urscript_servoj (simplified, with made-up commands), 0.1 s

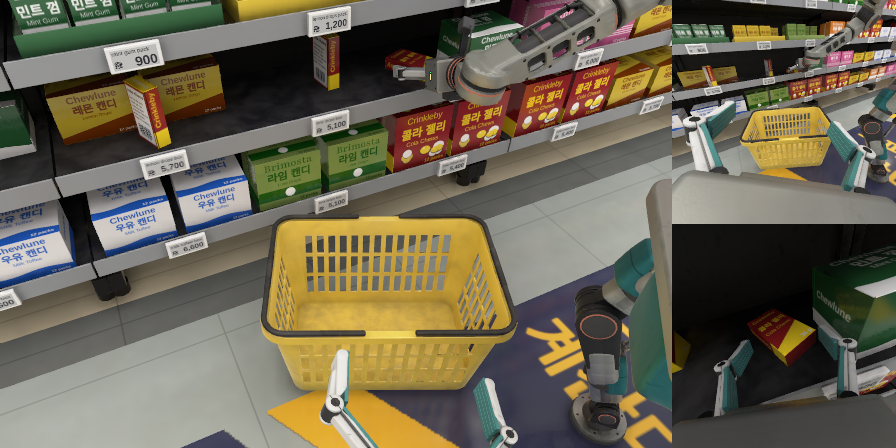R joints 46 53 -38 100 121 95 85, 610 -626 421, 54 -76 -36, -82 -57 0, 110. L joints 19 19 0 104 133 -78 79, 453 146 457, 32 -94 -7, -92 -29 -28, 144. Torso joints 14. Camera 426 453 929, 25 -70 -67, -94 -34 0
right: servoj([0.7968, 0.9320, -0.6661, 1.7367, 2.1132, 1.6656, 1.4785])
right: rq_move(60)
left: servoj([0.3237, 0.3401, 0.0000, 1.8157, 2.3151, -1.3648, 1.3837])
left: rq_move(0)
set_torso([0.014])

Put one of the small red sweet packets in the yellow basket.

right: servoj([0.8206, 0.9363, -0.6787, 1.7098, 2.1385, 1.6338, 1.4951])
left: servoj([0.3237, 0.3397, -0.0003, 1.8148, 2.3157, -1.3654, 1.3831])
